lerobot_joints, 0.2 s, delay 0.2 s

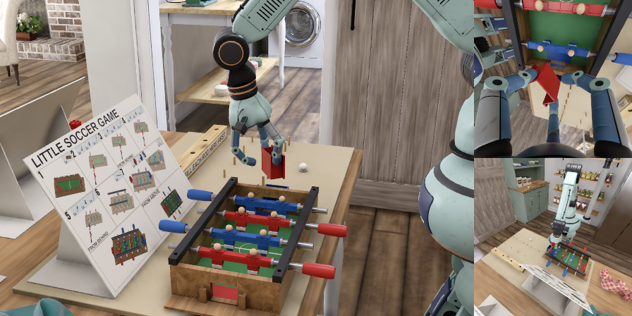R joints -9 34 100 -7 56 42, 446 54 176, -23 -12 -97, 87 -47 -14, 51, tips 0 -38 146, 21 12 143, -32 21 146. Torso joints 315. Base. Camera 190 1185 661, 25 -89 -39, -97 -26 -2
{"j1.pos": -9.5, "j2.pos": 33.8, "j3.pos": 100.2, "j4.pos": -6.8, "j5.pos": 55.8, "j6.pos": 41.5, "grip.pos": 36, "thumb_x.pos": 0.0, "thumb_y.pos": -37.7, "thumb_z.pos": 146.5, "index_x.pos": 20.9, "index_y.pos": 11.8, "index_z.pos": 143.3, "middle_x.pos": -32.4, "middle_y.pos": 20.6, "middle_z.pos": 146.1, "t1.pos": 315.0, "forward.pos": 0.0, "left.pos": 0.0, "turn_left.pos": 0.0}

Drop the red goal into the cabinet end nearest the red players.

{"j1.pos": -17.8, "j2.pos": 34.6, "j3.pos": 96.9, "j4.pos": -7.9, "j5.pos": 58.0, "j6.pos": 39.0, "grip.pos": 25, "thumb_x.pos": 0.0, "thumb_y.pos": -28.1, "thumb_z.pos": 144.3, "index_x.pos": 20.7, "index_y.pos": 11.6, "index_z.pos": 143.2, "middle_x.pos": -25.4, "middle_y.pos": 6.6, "middle_z.pos": 143.1, "t1.pos": 315.0, "forward.pos": -0.1, "left.pos": 0.0, "turn_left.pos": 0.0}
